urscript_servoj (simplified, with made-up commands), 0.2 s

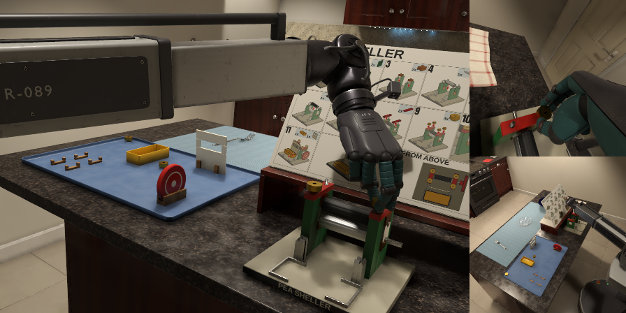R joints 12 94 196 -40 -101 109, 677 -263 147, 9 -11 -99, -56 -83 4, 17, tips 15 32 121, 23 65 123, 7 64 123, -8 29 69, -17 28 63. Torso joints 701. Base. Camera 88 -548 381, 67 69 -29, 73 -68 7
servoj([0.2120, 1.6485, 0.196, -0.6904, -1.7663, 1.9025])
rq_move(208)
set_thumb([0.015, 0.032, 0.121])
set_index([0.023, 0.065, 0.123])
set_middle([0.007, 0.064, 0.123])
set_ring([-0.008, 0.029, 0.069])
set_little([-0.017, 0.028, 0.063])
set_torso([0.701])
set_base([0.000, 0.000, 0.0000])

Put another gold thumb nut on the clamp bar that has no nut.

servoj([0.2119, 1.6473, 0.196, -0.6898, -1.7649, 1.9039])
rq_move(195)
set_thumb([0.015, 0.030, 0.122])
set_index([0.023, 0.068, 0.123])
set_middle([0.007, 0.067, 0.123])
set_ring([-0.007, 0.029, 0.070])
set_little([-0.017, 0.028, 0.062])
